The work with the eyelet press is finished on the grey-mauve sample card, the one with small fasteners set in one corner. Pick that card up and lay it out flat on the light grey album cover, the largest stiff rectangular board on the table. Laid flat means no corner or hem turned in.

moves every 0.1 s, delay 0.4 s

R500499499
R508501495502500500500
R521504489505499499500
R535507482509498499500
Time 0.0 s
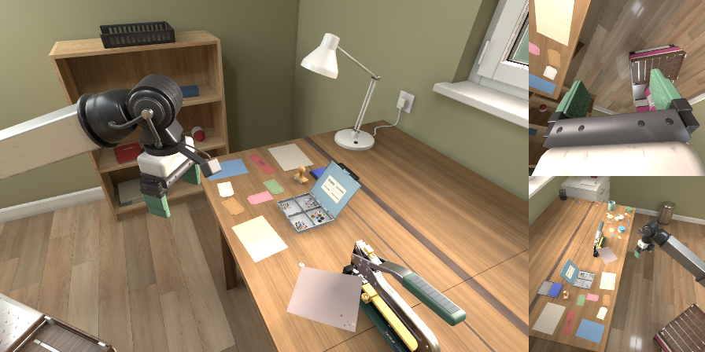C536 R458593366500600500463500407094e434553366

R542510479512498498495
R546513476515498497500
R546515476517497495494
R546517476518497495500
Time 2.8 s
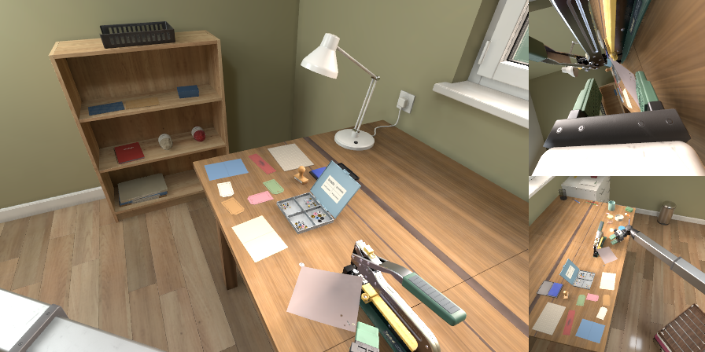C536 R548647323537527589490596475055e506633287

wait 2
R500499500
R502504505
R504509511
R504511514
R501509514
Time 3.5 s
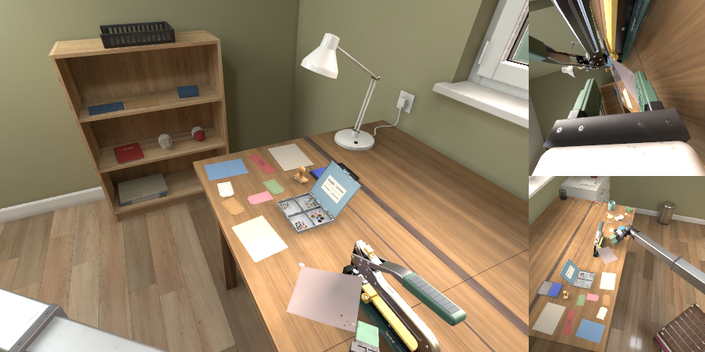C536 R548647323537527589489596475055e506633287

R499506515
R498503516
R498501516
R498500514
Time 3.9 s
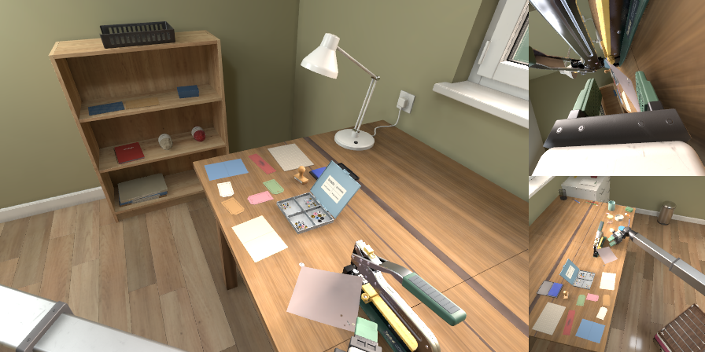C536 R550651328537527589489596475055e507637292

R499499509
R500499506
hold
R500499502
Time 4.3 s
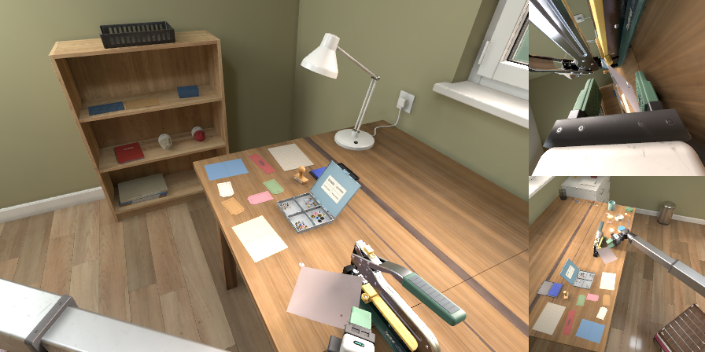C536 R549652335537527589489596475055e506638298

R500498501500500500460
R500498500500500500460
R499499499500500500460
R499499499500500500460
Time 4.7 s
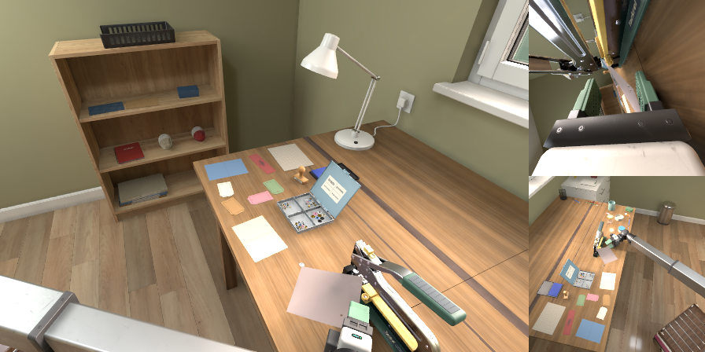C536 R549652337537527589489596475055e506638299

R500499500
hold
hold
hold
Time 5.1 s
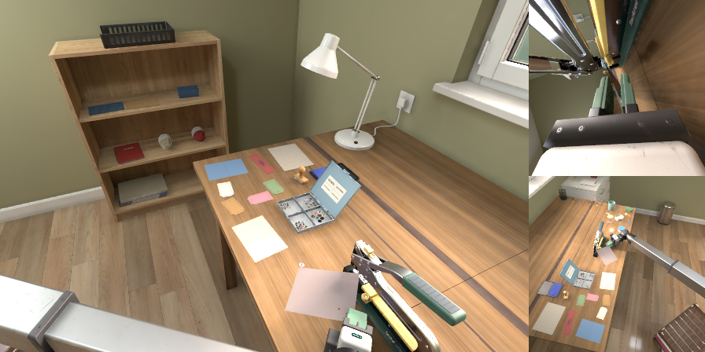C536 R549652337537527589489596475015e506638300

R499499499
R494496497501500500500
R487493495503500499500
R482491493506500498500
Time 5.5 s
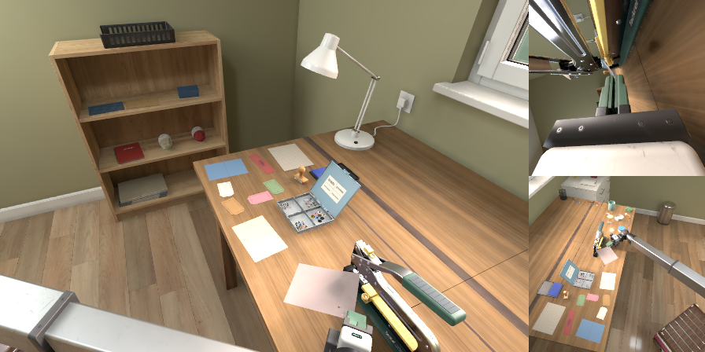C536 R549652337537527589489596475002e506638300

R479490491508500497500
R474486489507500497500
R469481489506500497500
R470475492
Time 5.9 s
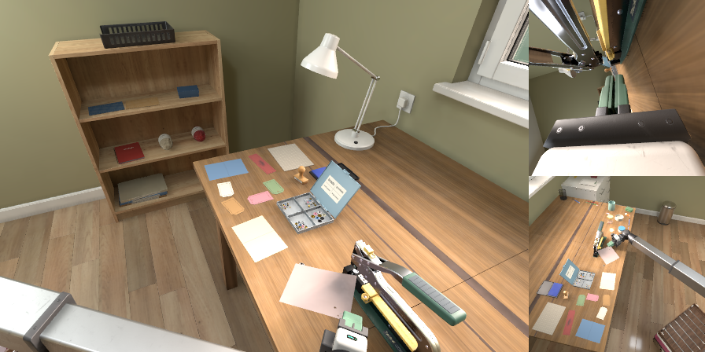C536 R546650336538524589490597478002e504638299

R475471495
R482470497
R488472499
R494482500
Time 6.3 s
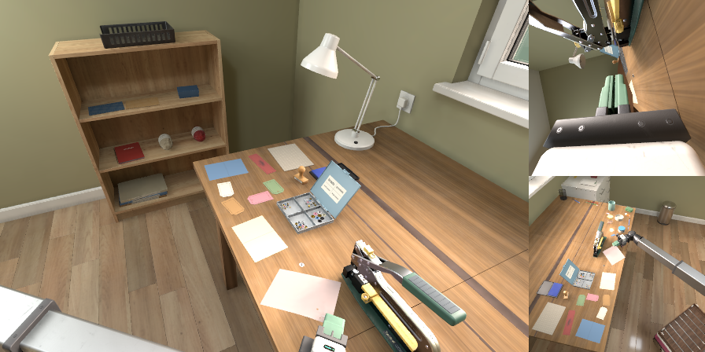C536 R534644332539514591494599487002e493637294

hold
hold
hold
hold
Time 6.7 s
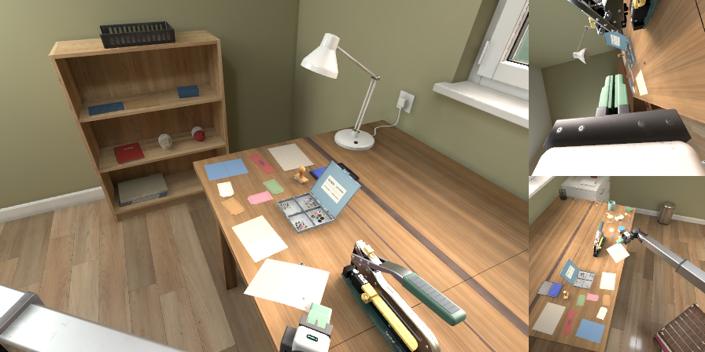C536 R527632331539514591494599487002e484626294

hold
hold
hold
R494491511
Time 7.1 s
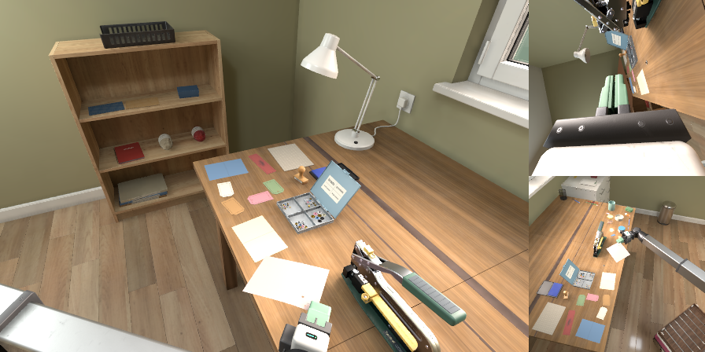C536 R527632331539514591494599487002e484626293

R489484525500501500500
R486479537500502500500
R486479543499503500500
R487481548499505501500
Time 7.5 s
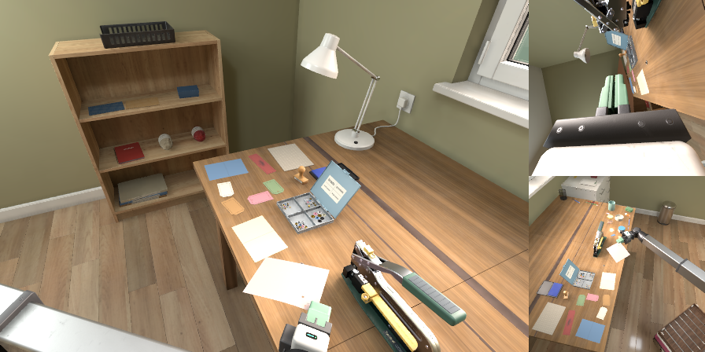C536 R527632331539514591494599487002e484626293

R488483550499506501500
R489485551499507501500
R491487551498508501500
R492489552498508501500
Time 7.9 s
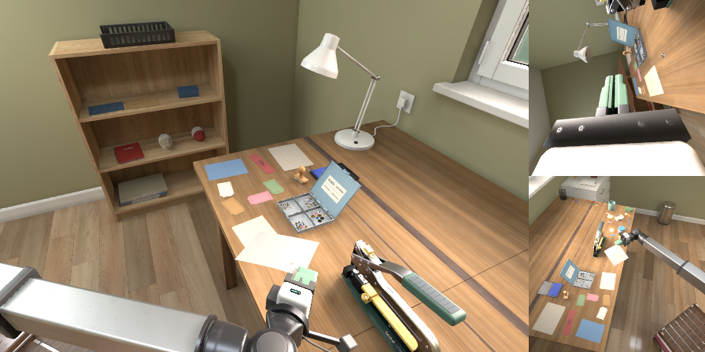C536 R522624347542516590494599486002e478619307

R493491553498508501500
R494492553498509501500
R495493553498509501500
R496495553498509501500
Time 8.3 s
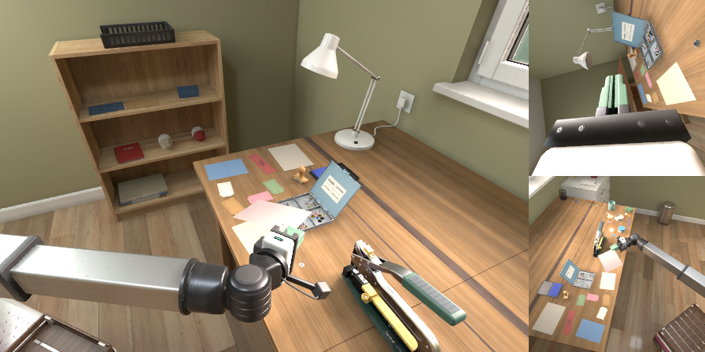C536 R517618372552519583490598484002e467611335

R497496553499509502500
R498498554499509502500
R499499554499510501500
R499501553499510501500
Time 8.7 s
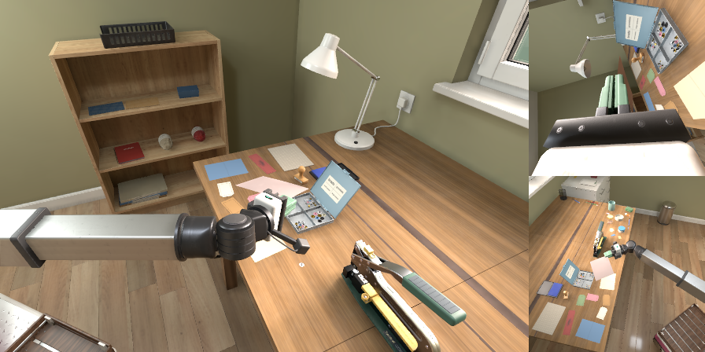C536 R516616392561522577487598483002e462608353

R500502552499510502500
R501503553499509502500
R502504553499509501500
R502507552499510500500
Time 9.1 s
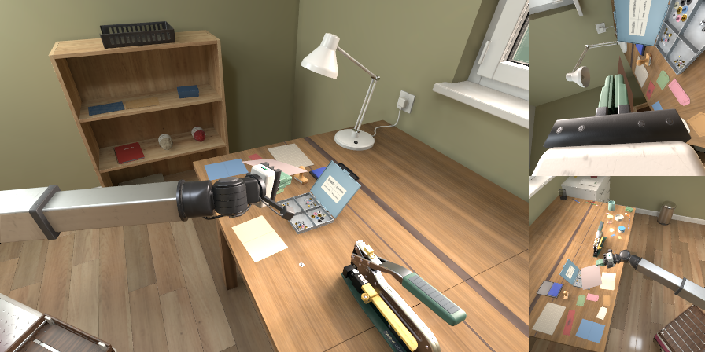C536 R516616418571525566482597483002e456606384

R503508552500510500500
R504510552500509501500
R506511551500508501500
R507514550500508500500
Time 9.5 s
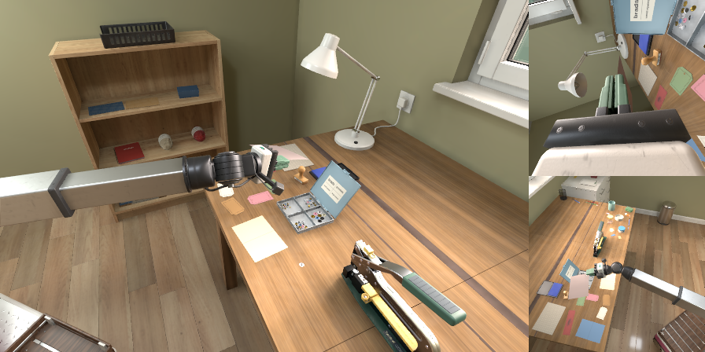C536 R517618438578527556478596484002e454606403

R508516549501508500500
R509520547501507500500
R511523544500506500500
R512523538500505500500
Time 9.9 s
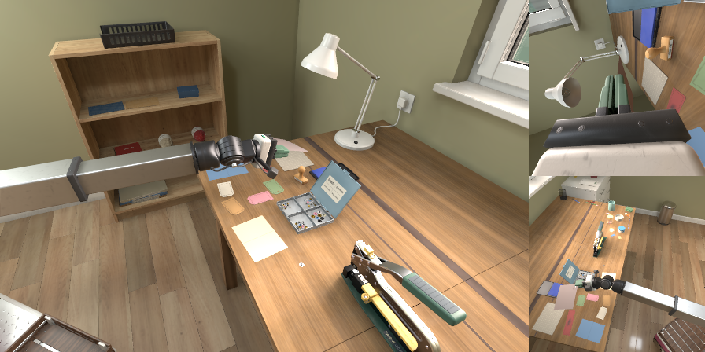C536 R519624463585528544475596487002e454612434

R512522530501504500500
R510520522
R508515514
R504507506
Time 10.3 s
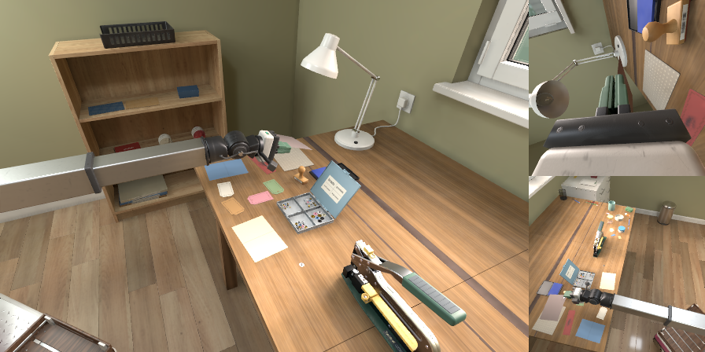C536 R524634482589527536475596490002e457621455

R501502502
hold
hold
hold
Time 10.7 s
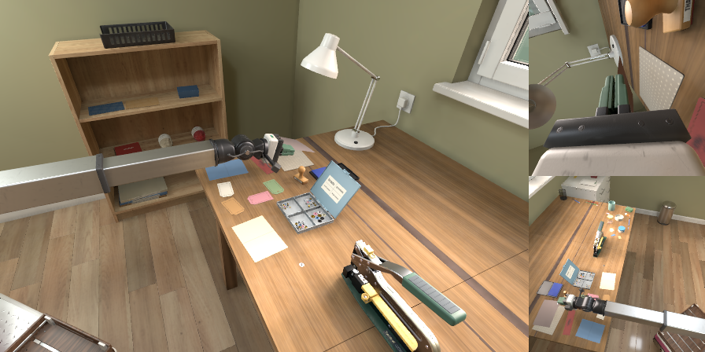C536 R528640489590527535475596491002e460626461

hold
R500498498
R500498497
hold
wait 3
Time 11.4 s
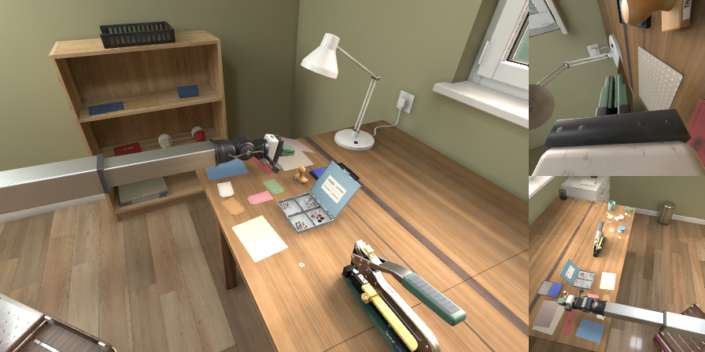C536 R528641489590527535475596491002e461627462

R501506501499500502500
R502514502499499503500
R500518501499499504500
R498517499499500505500
R496514498499500505500
R496511498499500504500
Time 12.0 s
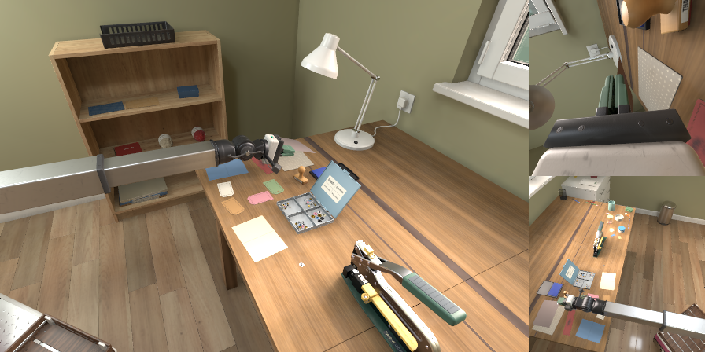C536 R528642489589528535474596490002e461628462

R496508497499500503500
R497506498499500502539
hold
hold
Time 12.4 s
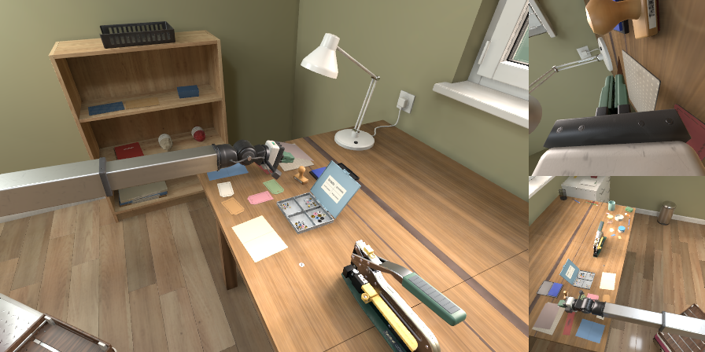C536 R528649489587534535468594489002e461632462

hold
R500499499499500502500
R502500500496500510500
R504502501493500519500
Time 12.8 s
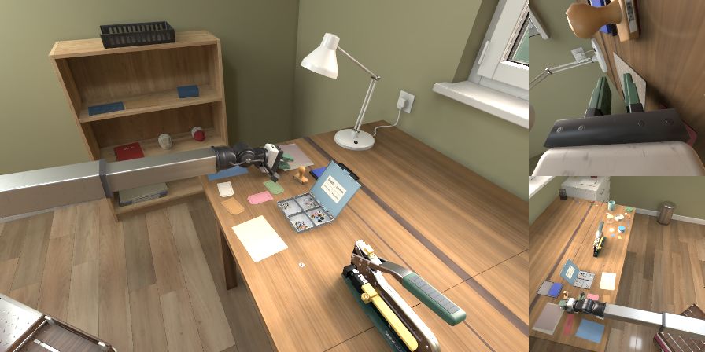C536 R526653488586537534465593487041e461634462

R504502501491500525500
R502503500490500527500
R500503499490500527500
R499504499490500526500
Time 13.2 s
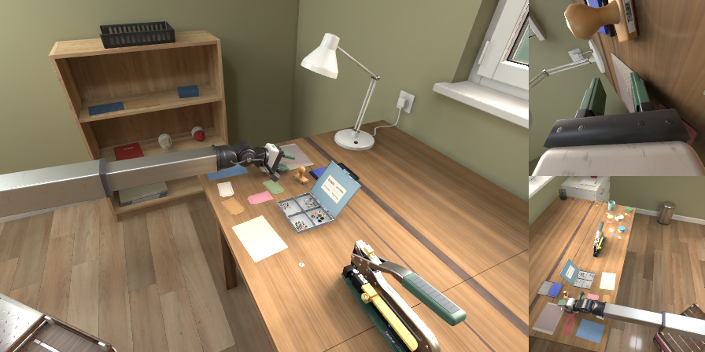C536 R527653489582547533456588484041e465628463

R497505498490500526500
R495504497490500524500
R491502495493500519500
R486500494496500512506
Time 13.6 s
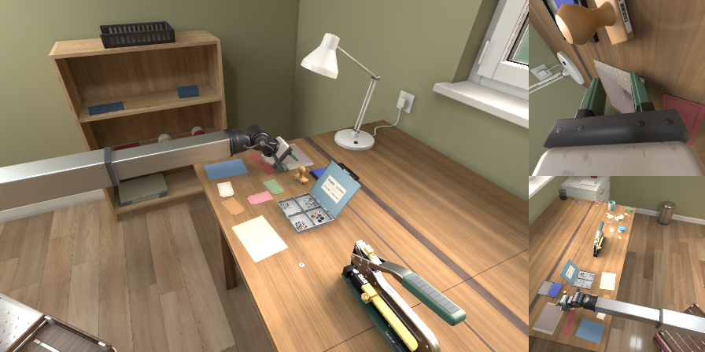C536 R528655489562575525430567475041e474619467

R482493492498500506500
R480485492499500502525
R479474491
R479465491500500500523
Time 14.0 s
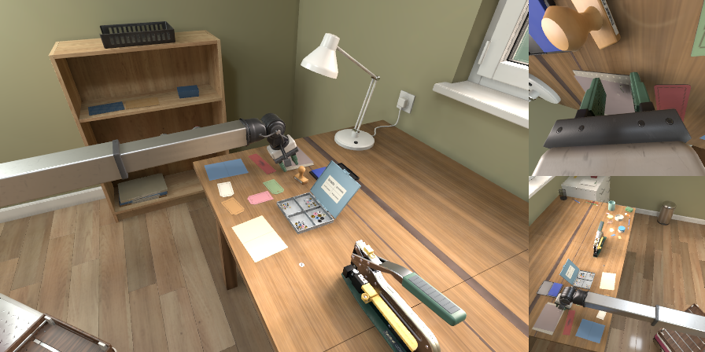C536 R526657488533593515413536468041e486613471

R479458491
R481458492
R485466494
R490476496
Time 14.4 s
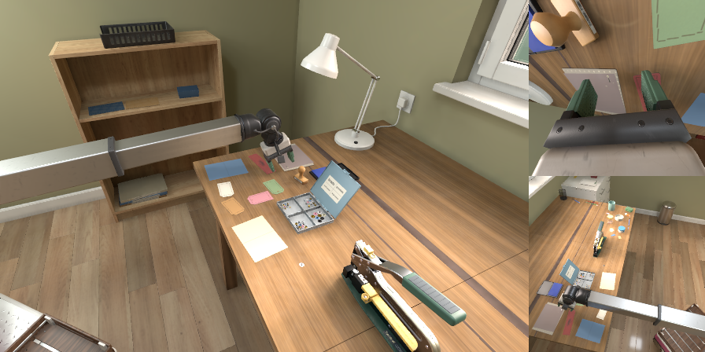C536 R517652485528595513411531467070e480607469

R495487497
R498494498
hold
hold
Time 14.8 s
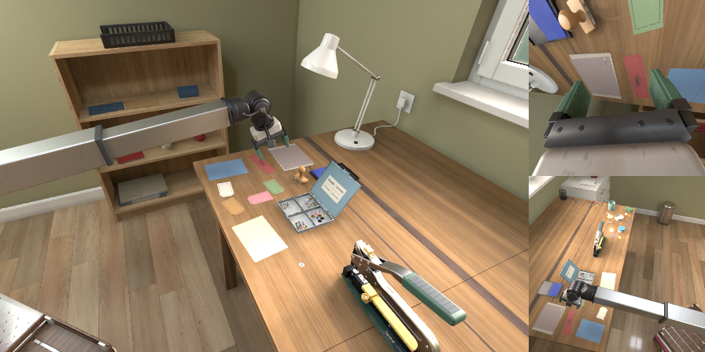C536 R509636482528595513411531467094e472593466

hold
hold
hold
hold
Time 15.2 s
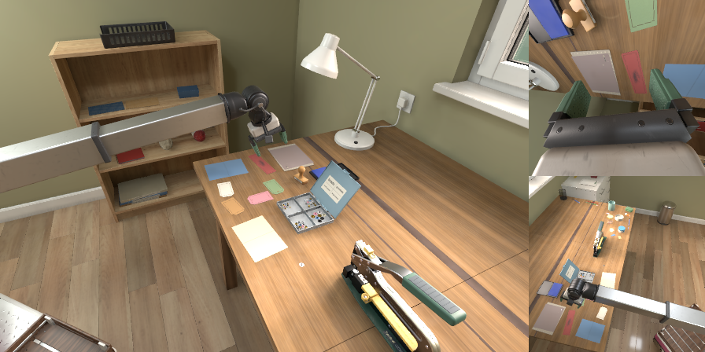C536 R508633482528595513411531467094e471590466

hold
hold
hold
hold
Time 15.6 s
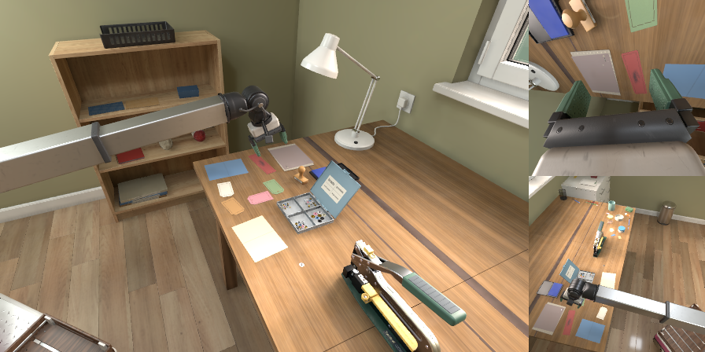C536 R508633482528595513411531467094e471590466

hold
hold
hold
hold
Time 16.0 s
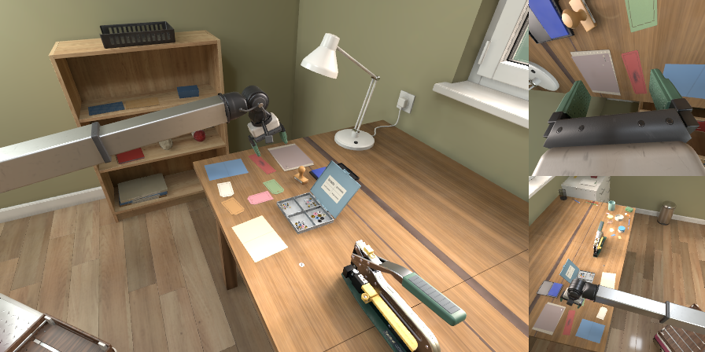C536 R508633482528595513411531467094e471590466

done
